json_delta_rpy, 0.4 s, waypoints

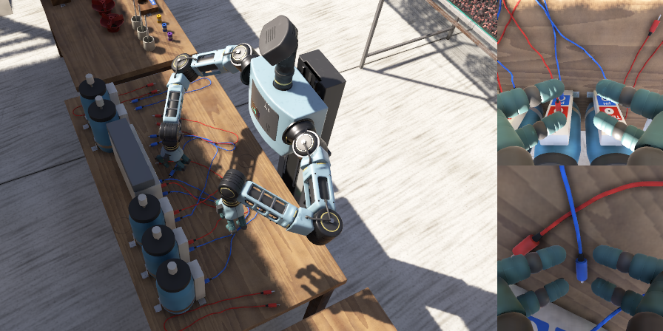R 424 -157 24, 0 0 -100, -64 77 0, 22, tips 19 -19 108, 19 19 108, -19 19 108, -19 -19 108. L 382 290 243, 0 0 -100, 0 100 0, 26, tips 19 21 109, 19 -21 109, -19 -21 109, -19 21 109. Base. Camera 748 1001 1626, -30 -52 -80, -89 45 5

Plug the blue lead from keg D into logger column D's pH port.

{"right": {"position": {"x": 1.1, "y": 1.6, "z": -34.5}, "rotation": {"roll": 0.0, "pitch": 0.1, "yaw": 1.7}, "thumb": {"thumb_x": 0.0, "thumb_y": 0.1, "thumb_z": 1.0}, "index": {"index_x": 0.0, "index_y": 0.6, "index_z": 1.5}, "middle": {"middle_x": 0.0, "middle_y": -0.1, "middle_z": 1.5}, "ring": {"ring_x": 0.0, "ring_y": 0.1, "ring_z": 1.5}}, "left": {"position": {"x": 0.1, "y": -0.2, "z": 0.0}, "thumb": {"thumb_x": 0.0, "thumb_y": 0.3, "thumb_z": 0.1}, "index": {"index_x": 0.0, "index_y": -0.4, "index_z": -0.1}, "middle": {"middle_x": 0.0, "middle_y": 0.1, "middle_z": 0.1}, "ring": {"ring_x": 0.0, "ring_y": 0.1, "ring_z": 0.2}}}
